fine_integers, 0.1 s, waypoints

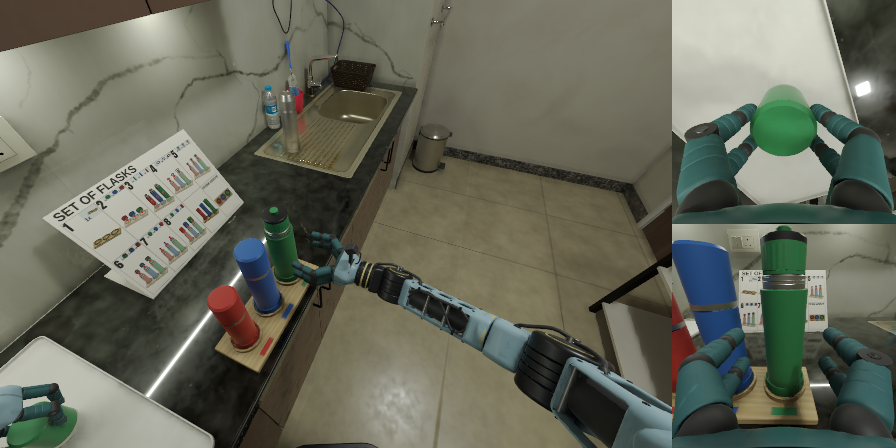R 535 58 997, 42 91 0, 91 -42 0, 81, tips 19 -49 131, 19 49 131, -19 48 131, -19 -48 131. L 213 537 941, 0 0 -100, 62 -79 0, 53, tips 19 34 131, 19 -35 131, -19 -34 131, -19 33 131. Base. Camera 132 0 1544, 68 -2 -74, -3 -100 0
53534,5784,99712,-15205,-9754,-15230,8113,1864,-4873,13109,1857,4860,13108,-1857,4832,13082,-1857,-4838,13140,21278,53717,94069,-29683,-10212,-52,5265,1899,3387,13061,1857,-3498,13091,-1857,-3392,13096,-1857,3312,13112,0,0,0

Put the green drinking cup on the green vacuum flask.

55443,10222,101351,-15177,-9815,-15162,8226,1863,-4904,13116,1857,4963,13076,-1857,4973,13083,-1857,-4892,13144,26011,48779,99779,-28350,-13462,-42,3784,1870,1905,12782,1857,-1111,12594,-1857,-1008,12588,-1857,1011,12524,87,24,0
